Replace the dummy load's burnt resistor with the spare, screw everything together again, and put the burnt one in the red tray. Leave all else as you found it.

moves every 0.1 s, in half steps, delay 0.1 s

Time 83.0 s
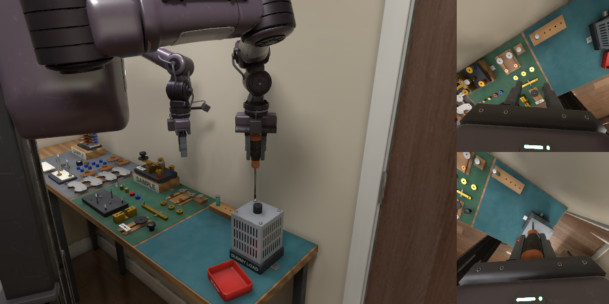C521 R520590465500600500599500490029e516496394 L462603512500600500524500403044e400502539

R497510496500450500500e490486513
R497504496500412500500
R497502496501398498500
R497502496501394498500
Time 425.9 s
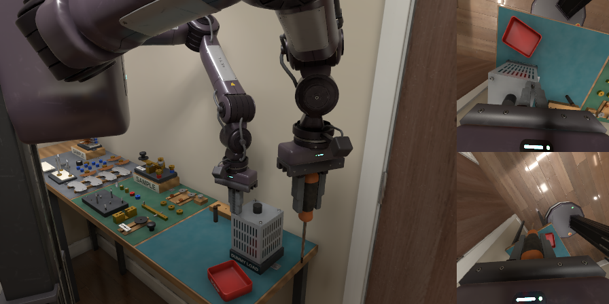C521 R538582382500600500406500466029e511483319 L506623448500600500430500571008e481502497

L497500501500510500500
hold
hold
L497500501500498500510
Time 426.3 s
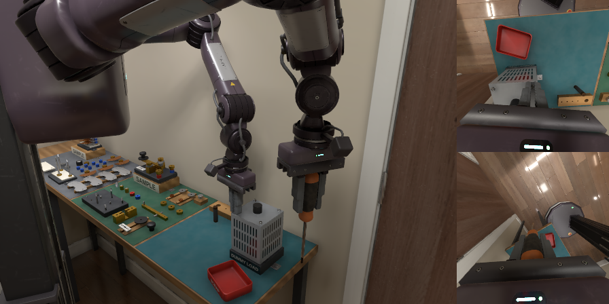C521 R538582382500600500406500466029e512483319 L506623448500600500438500578008e482501497

L497500501500498500509
hold
hold
hold
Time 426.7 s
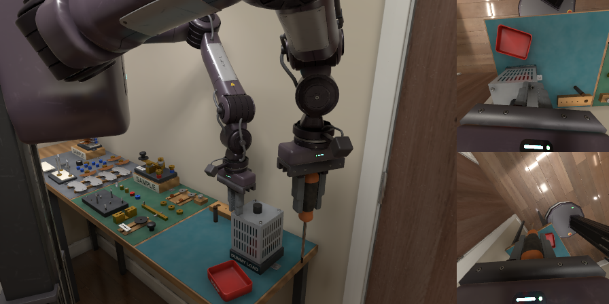C521 R538582382500600500406500466029e511483319 L506623448500600500437500578017e482502497

hold
L496492503500494500527
L496478503500484500500
L491470511500464500500
L481472526500438500500
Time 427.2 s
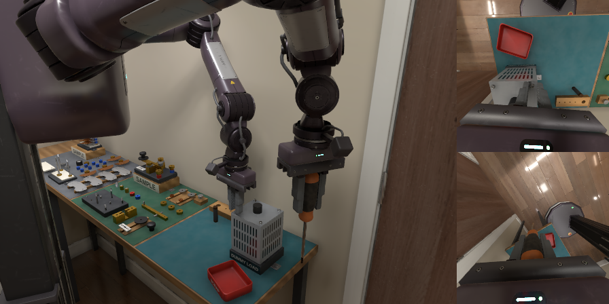C521 R538582382500600500406500466029e511483319 L505620449500600500430500571025e480500499

L469474544501420498500
L454472566501410498500
R496498503500494500500 L444472581500410500500
R495498504500484500500 L439476585500416500500
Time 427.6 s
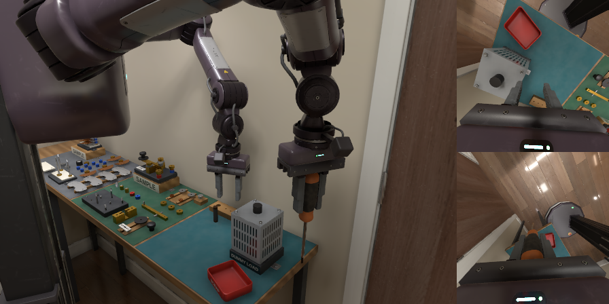C521 R538582382500600501406500465029e512483319 L498614460500600500401500517044e469500516

R491498516500480500500 L437478584500422500500
R486498533498478499500 L438480582500426500500e397512575
R480498560499476497500 L439480585500428500500e386514569
R472498587501476498500 L439482590500430500500
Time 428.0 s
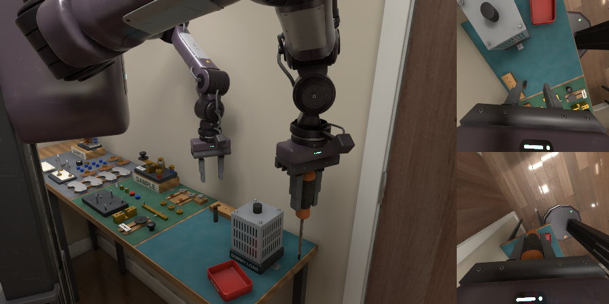C521 R536582387500600500413500451029e515481325 L485609479500600500409500458044e445501533

R466498607500478500500 L439484590500428500500
R462498618500478500500 L440484588500424500500
R459496624500478500500 L440484583500418500500e375510515
R460496622502478501500 L442486580500410500500e382514503
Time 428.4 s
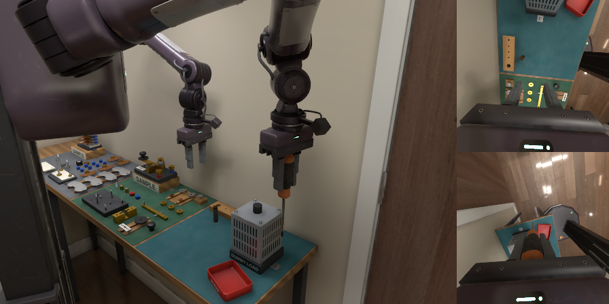C521 R529582412500600500423500436029e522480349 L472606499501600500448500415044e416501540

R465498609502478501500 L451488564502412501500
R469498593503476499500e495498596 L468490542502422501500
R478502568503476499500 L484494521500438500500
R488506539500478500500 L493496508500456500500
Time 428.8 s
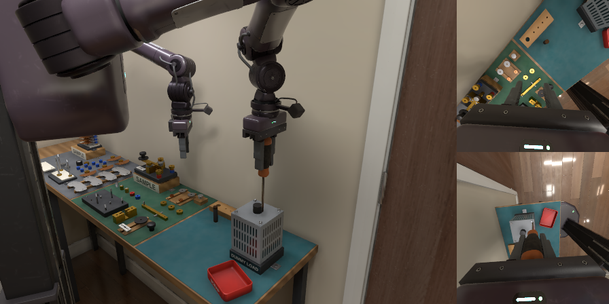C521 R521581436500600500436500423029e522480369 L462604512500600500508500400044e400503539

R494510519500478500500 L497498501502474501500
R497512505502478501500
R497508496502482501500
R498502495
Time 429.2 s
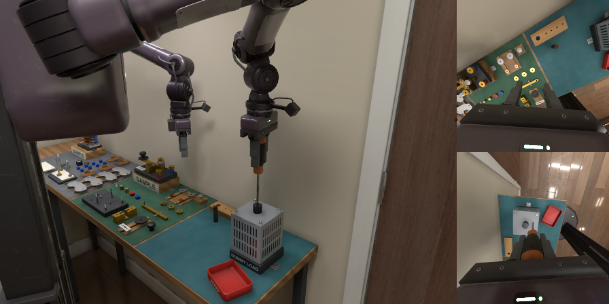C521 R520584440499600500449500414029e521481373 L462603513500600500525500403044e400503539

hold
hold
hold
hold
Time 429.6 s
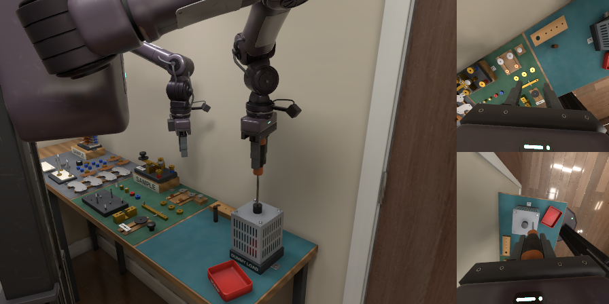C521 R520584440500600500451500413029e521481373 L462603513500600500524500403044e400503539

hold
R501498494 L501498494
R500498491
hold
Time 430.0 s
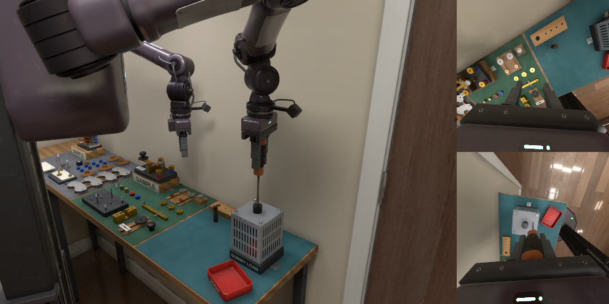C521 R521584440499600500451500413029e521481372 L462603512500600500524500403044e401503539

hold
hold
R499494497501516498500
R500490496501530498500
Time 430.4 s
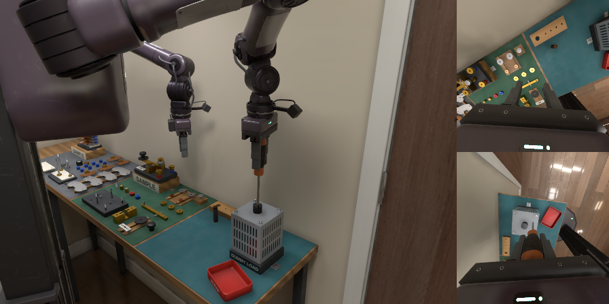C521 R521584440500600501446501416029e521481372 L462603512500600500524500403044e401503539

R500488491500534500500
R501490487500536500500
R500494484500536500500
R501496482500536500500
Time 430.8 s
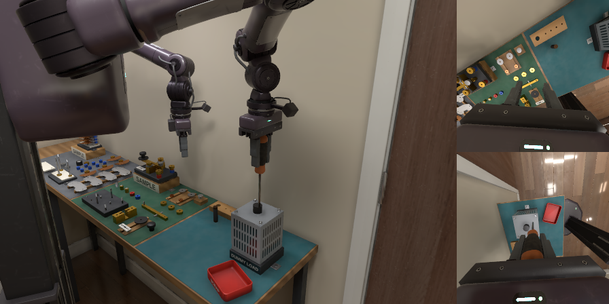C521 R521582438500600500426500433029e522482369 L462603512500600500524500403044e401503539

R503498481500536500500
R503500483500534500500
R502508485500534500500
R500516488500536500500
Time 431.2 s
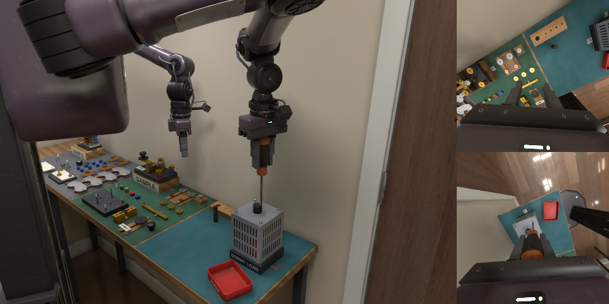C521 R522583434500600500410500456029e523484366 L462603512500600500524500403044e401503539

R499528493500536500500
R500536496500532500500
R497526496500520500500
hold
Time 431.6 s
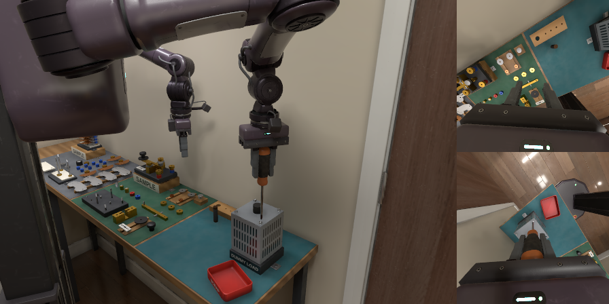C521 R522590434500600500403500478029e524490366 L462603512500600500524500403044e401503539

hold
hold
R499506497500502500500
R499512497500512500500
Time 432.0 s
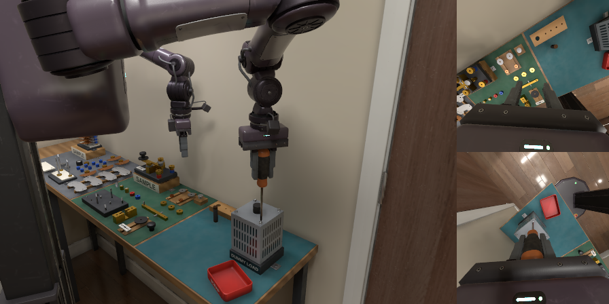C521 R522590434500600500402500478029e524490366 L462603512500600500524500403044e401503539

R499508497500548500500
R499502497501586498500
R497502496501604498500e503518495
R498504495503608499500e500502500
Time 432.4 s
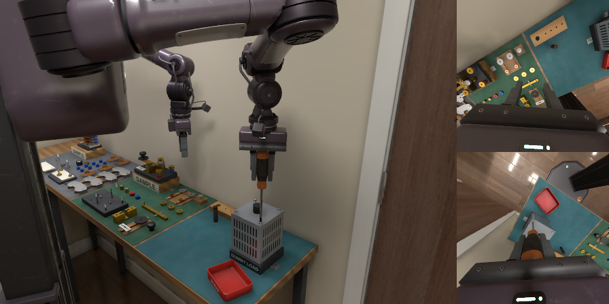C521 R522591434500600500406500534029e525494365 L462603512500600500524500403044e401503539

R497502496501606498500e500502504 L499498497
R497502496500606500500e499498506
R499502497500608500500
R497504496500608500500e500504504
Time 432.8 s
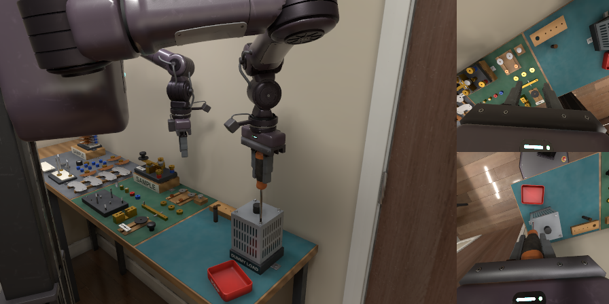C521 R522591434500600500460500592029e525494365 L462604512500600500524500403044e401503539

R497502496500606500500
R497502496500606500500e499498506
R497502498500608500500
R497504498500606500500e500502504
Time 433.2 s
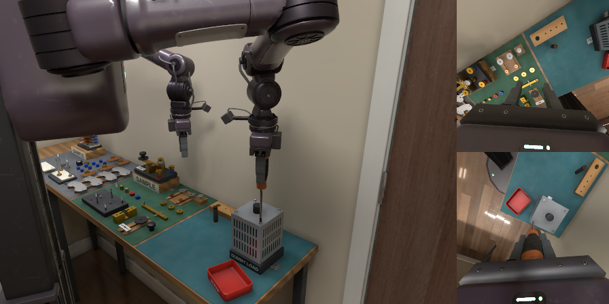C521 R521591434500600500540500592029e525494365 L462603512500600500524500403044e401503539

R498502499500606500500e499500511
R498502499500606500500e499500511
R498502499500606500500e500498504
R499502497502608501500e500506500
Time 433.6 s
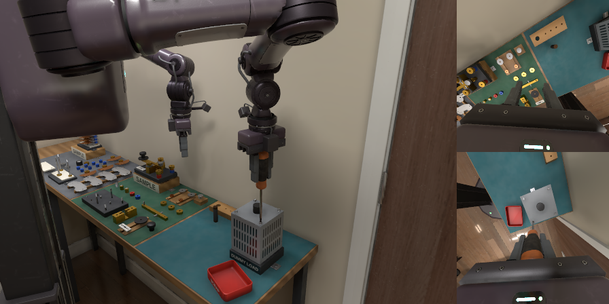C521 R521591434500600500594500534029e525493366 L462603512500600500524500403044e401503539

R499502497502608501500e500504500
R499502497500606500500e501502503
R498502499500606500500e500500509
R499504497500608500500
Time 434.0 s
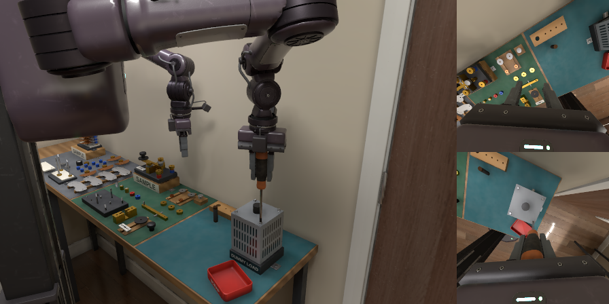C521 R522591434500600500589500455029e525494366 L462603512500600500524500403044e401503539

R499502497502608501500e501520498
R499502497502600501500
R499502497502560501500
R499502497502520501500
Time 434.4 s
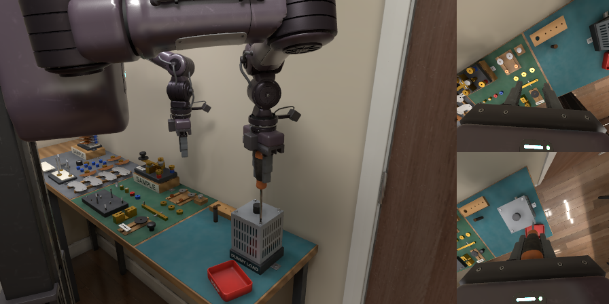C521 R522591434500600500542500409029e525497365 L462603512500600500524500403044e401503539

hold
hold
R497494498
R497488498501492498500
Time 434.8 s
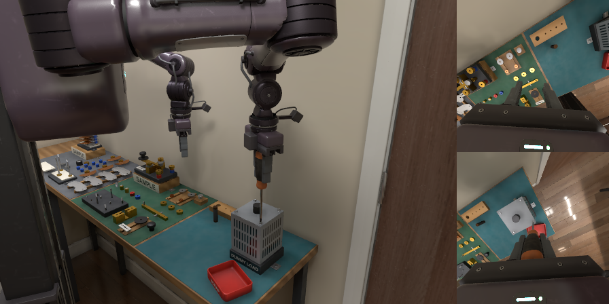C521 R522591434500600500540500408029e525497365 L462603512500600500524500403044e401503539

R497488498500454500500
R497494496500414500500e497476510
R497496496500398500500
R497498496500396500500
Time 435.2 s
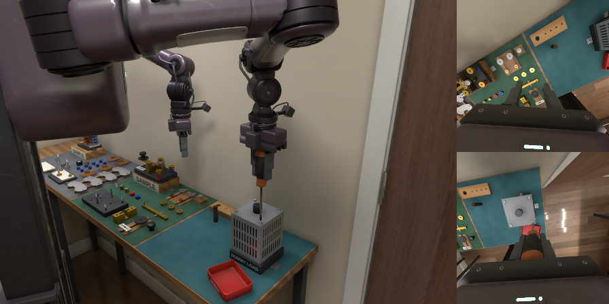C521 R522589435500600500582500443029e525493366 L462603512500600500524500403044e401503539

R497498496500394500500e496472507
R497498496500394500500
R497498496500394500500
R496498495500394500500e493472512
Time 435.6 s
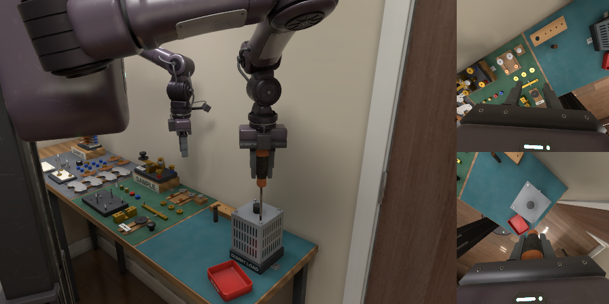C521 R521590434500600500598500521029e524487368 L462603512500600500524500403044e401503539

R498498495501394498500
R497498496500394500500
R497498496500394500500e489472519
R500498496500394500500
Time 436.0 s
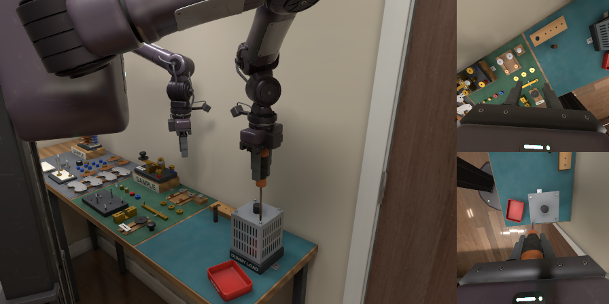C521 R521590434500600500552500586029e522481370 L462603512500600500524500403044e401503539

R500498496500394500500
R500498496500394500500e486470517
R500498496503394499500e490482515
R497498496502396501500e496494507
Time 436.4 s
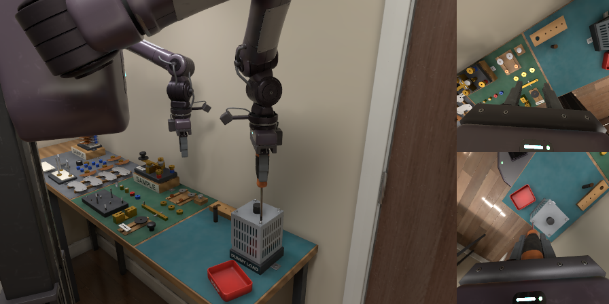C521 R522590434500600500473500596029e519475373 L462603512500600500524500403044e401503539

R499498497500396500500e501502503
R502498497501394498500e500502504
R502498497500394500500e501502503
R499498497500394500500e501504503
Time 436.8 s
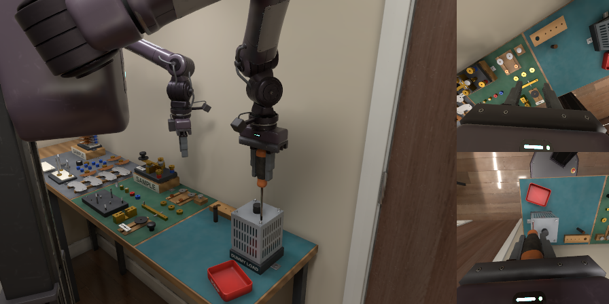C521 R522589434500600500411500546029e519474373 L462603512500600500524500403044e401503539

R498498499500394500500e499502506
R498498499500394500500e501502503
R499498497500394500500e500500504
R499500497500402500500e501504503
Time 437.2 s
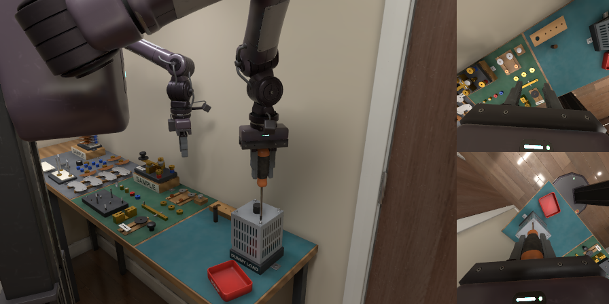C521 R522589434500600500406500467029e519474373 L462603512500600500524500403044e401503539

R499498497500440500500
R499498497500480500500
hold
hold
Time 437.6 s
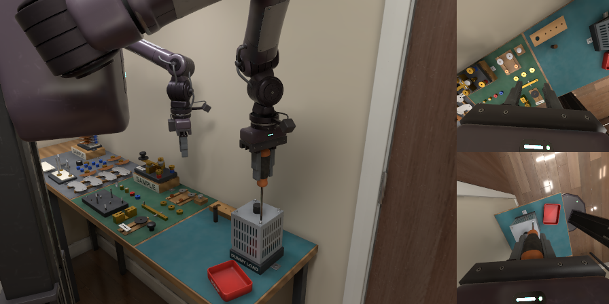C521 R522589434500600500418500443029e519474374 L462603512500600500524500403044e401503539

R497506496500502500500
R497514496500512500500
R499510497503550499500
R499504497501586498500
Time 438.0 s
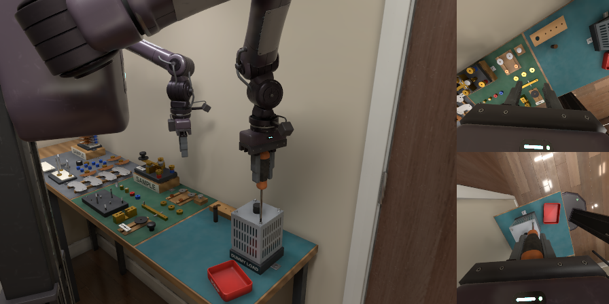C521 R522591434500600500409500458029e520477373 L462603512500600500524500403044e401503539

R499504497500602500500
R497504496503606499500
R498504495503608499500
R499504497502608501500
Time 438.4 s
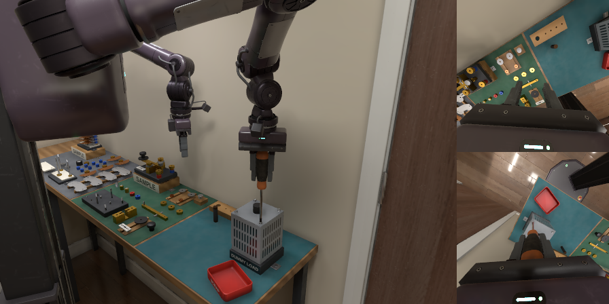C521 R522591434500600500407500536029e523484369 L462603512500600500524500403044e401503539

R499504497500606500500e508528490
R497504496501606498500
R497504496501608498500
R497504496500608500500
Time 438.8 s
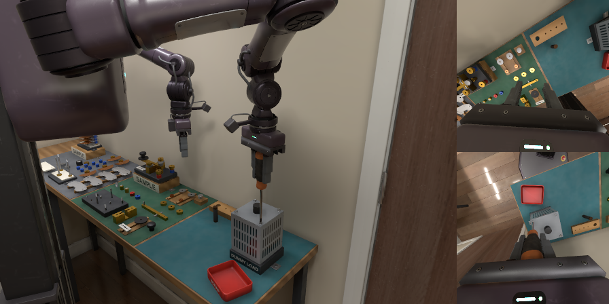C521 R521591434500600500462500592029e524491366 L462603512500600500524500403044e401503539

R499504497500606500500e504526497
R497504496500606500500
R497504496500606500500e500506504
R497504496500606500500e499498506
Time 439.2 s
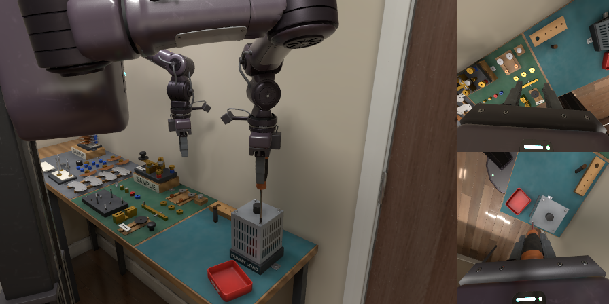C521 R521591434500600500541500591029e525494366 L462603512500600500524500403044e401503539

R497504498500608500500e500498504
R498504499500608500500
R499504497500606500500e500500504
R499504497502606501500
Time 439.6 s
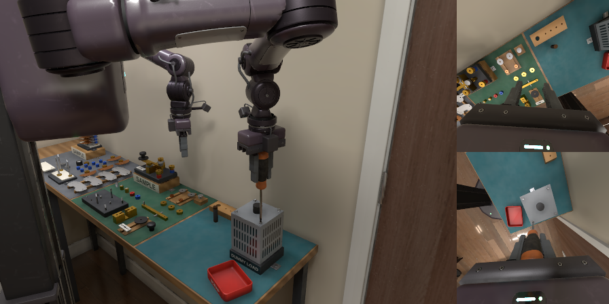C521 R521591434501600500594499533029e525494366 L462603512500600500524500403044e401503539

R499504497502606501500e499502506
R499504497502606501500e499498506
R499504497502608501500e500502500
R499504497500608500500e501508503
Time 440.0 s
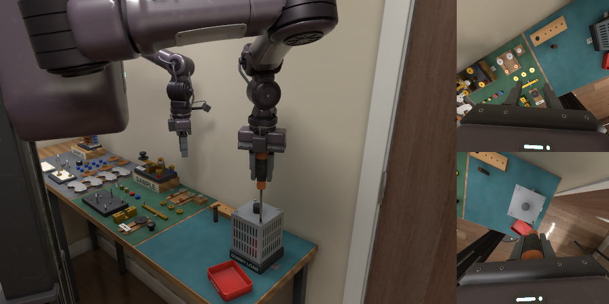C521 R522591434500600500589500454029e525494366 L462603512500600500524500403044e401503539

R499504497500606500500
R499502497502598501500e501522498
R499494497502562501500
R497488496502514501500
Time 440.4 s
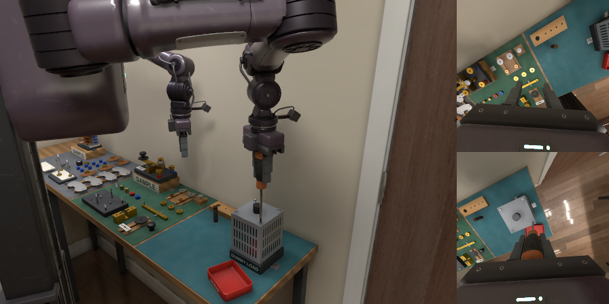C521 R522591435500600499542499409029e525497366 L462603512500600500524500403044e401503539

R497488498502458501500
R497494498501416498500e497474510
R495498497501398498500
R497498498500394500500
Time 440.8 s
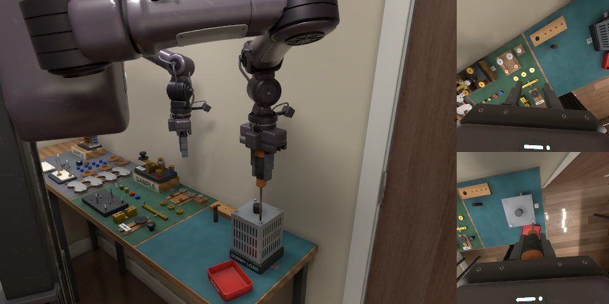C521 R521590435500600500582500443029e525492366 L462603512500600500524500403044e401503539

R497498496500394500500
R498498495500394500500e494470510
R497498496500394500500e495480513
R497498496500394500500
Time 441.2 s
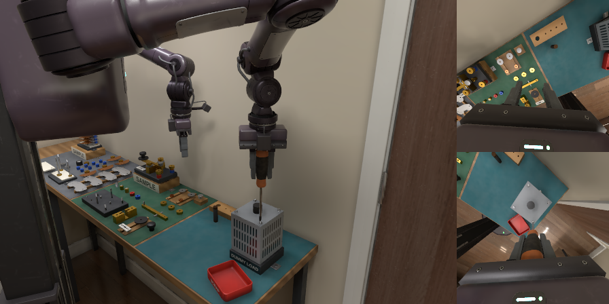C521 R521590434500600500598500521029e524487368 L462603512500600500524500403044e401503539

R498498495501394498500
R498498495501394498500e491474516
R497498496500394500500
R497498496500394500500e489470517
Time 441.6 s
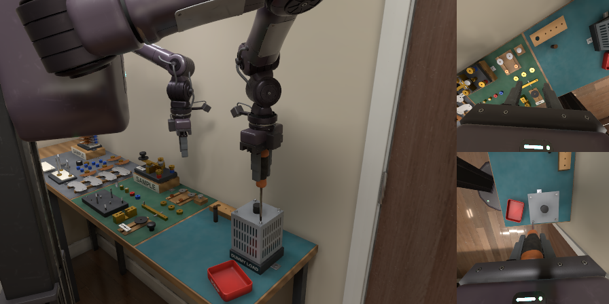C521 R521590434500600500552500586029e522482370 L462603512500600500524500403044e401503539

R498498495500396500500
R500498496501396498500
R500498496501394498500e487472520
R500498496500394500500e492484514
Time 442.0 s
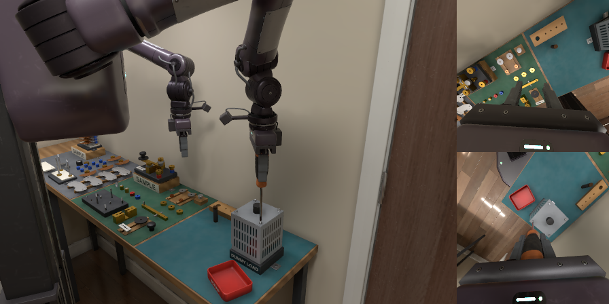C521 R521590434500600500473500596029e519475373 L462603512500600500524500403044e401503539

R499498497500394500500e497496505
R500500496500394500500e501504503
R502498497500394500500e502504501
R501498498500394500500e500500504
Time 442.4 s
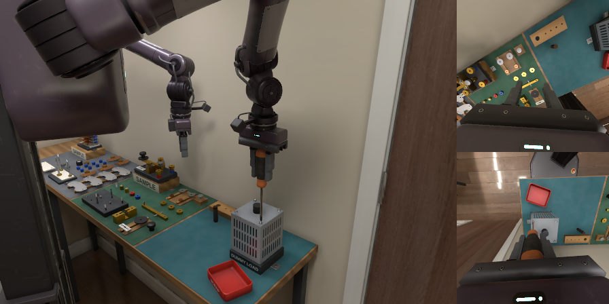C521 R522590434500600500411500546029e519474373 L462603512500600500524500403044e401503539

R499498497500394500500e500502504
R498498499500394500500e500502504
R498498499500394500500e501504503
R499498497501402498500e500504504
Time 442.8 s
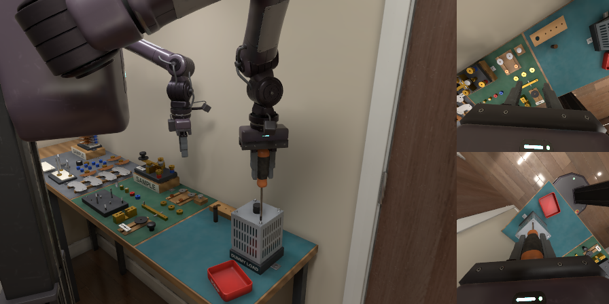C521 R522590434500600500406500467029e519474374 L462603512500600500524500403044e401503539

R499500497500440500500
R499498497500480500500
hold
hold
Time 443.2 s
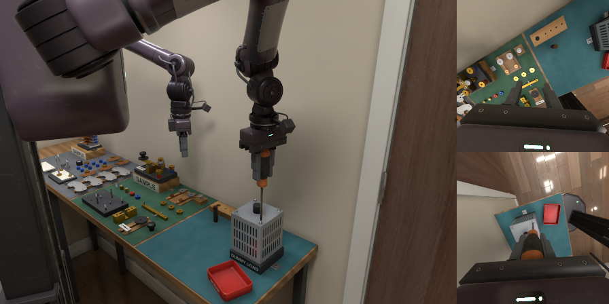C521 R522590434500600500418500443029e519474374 L462603512500600500524500403044e401503539

R497508496500504500500
R497514496502514501500
R499510497502550501500
R499504497500586500500
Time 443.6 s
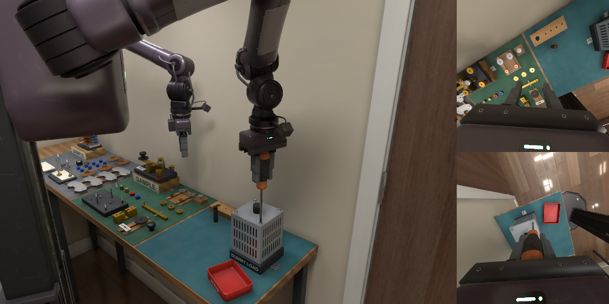C521 R522591434500600500409500458029e520477373 L462603512500600500524500403044e401503539

R497504496500602500500
R497504496503606499500
R497504496503606499500
R499504497502608501500e509530489
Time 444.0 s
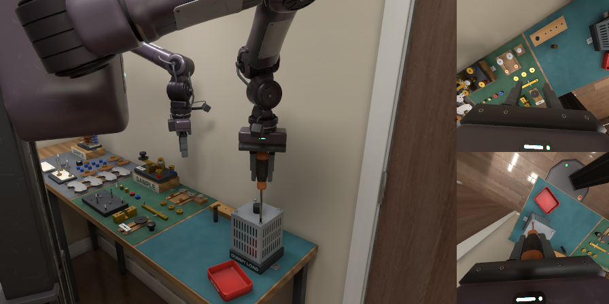C521 R522591434500600500406500535029e523484369 L462603512500600500524500403044e401503539

R499504497500608500500
R497504496500606500500
R497504496501606498500
R497504496500606500500
